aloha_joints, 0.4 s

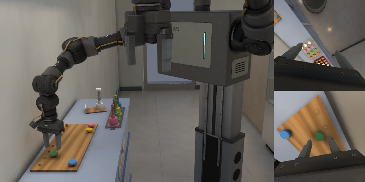R joints 77 42 -108 69 -61 0 -88, 556 -417 64, 0 0 -100, 45 -89 0, 52. L joints 137 15 -133 78 -75 49 142, 576 236 524, 0 0 -100, 0 100 0, 110. Torso joints 907. Base. Camera 1051 741 657, -63 -73 -28, -75 66 -3
[2.390, 0.260, -2.320, 1.358, -1.304, 0.863, 2.480, 1.00, 1.335, 0.727, -1.887, 1.207, -1.065, -0.004, -1.527, 0.47, 0.907, 0.000, 0.000, 0.000]

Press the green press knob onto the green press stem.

[2.391, 0.261, -2.320, 1.360, -1.304, 0.862, 2.480, 1.00, 1.285, 0.693, -1.897, 1.131, -1.015, 0.005, -1.559, 0.47, 0.907, 0.000, 0.000, 0.000]
